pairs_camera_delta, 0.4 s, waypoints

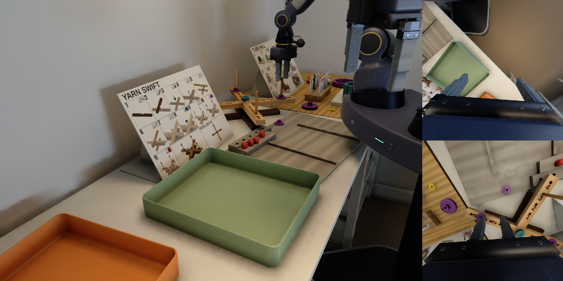R 293 -264 1373, 4 90 43, -79 29 -54, 32. L 255 -107 529, 3 90 42, 16 41 -90, 110. Base. Camera 540, -3 -91 -42

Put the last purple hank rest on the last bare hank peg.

R: position x=-12 y=+143 z=-20 rotation rx=-0.4 ry=+0.0 rz=+0.1 | L: position x=+0 y=+0 z=+0 | base forward=+0 left=+0 turn_left=+0.0
